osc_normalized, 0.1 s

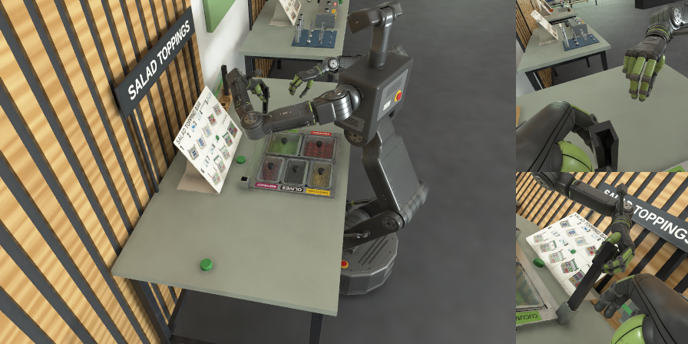R 428 -42 981, 21 53 -82, 30 76 57, 46, tips 15 16 124, 23 77 126, 6 77 125, -10 40 66, -21 39 60. L 479 133 1025, -38 -26 -89, -49 87 -5, 17, tips 14 -31 124, 24 -63 125, 6 -63 124, -10 -43 56, -22 -42 51. Base. Camera -580 1282 2019, 51 -52 -68, -74 -67 -5

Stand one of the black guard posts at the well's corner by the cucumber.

[0.000, 0.000, 0.000, 0.000, 0.000, 0.000, 0.04, 0.000, 0.000, 0.000, 0.000, 0.000, 0.000, 0.000, 0.000, 0.000, 0.000, 0.000, 0.000, 0.000, 0.000, 0.000, 0.022, -0.003, -0.008, 0.013, 0.022, 0.011, 0.95, 0.000, 0.000, 0.000, 0.000, 0.000, 0.000, 0.000, 0.000, 0.000, 0.000, 0.000, 0.000, 0.000, 0.000, 0.000, 0.000, 0.000, 0.000]
